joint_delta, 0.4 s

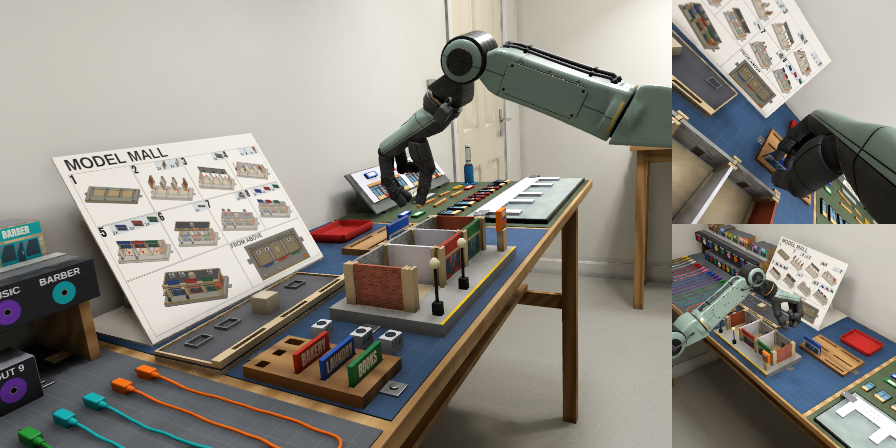R joints 20 12 104 -12 -77 -5, 609 -238 126, -5 -25 -97, 93 -36 4, 13, tips 20 40 149, 31 73 150, 8 72 150, -13 49 79. Torso joints 756. Base. Camera 523 670 281, 24 -95 -21, -97 -23 -10

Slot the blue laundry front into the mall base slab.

R564572359543580442501t500499500i500500500m500500500r500500500 B500500500
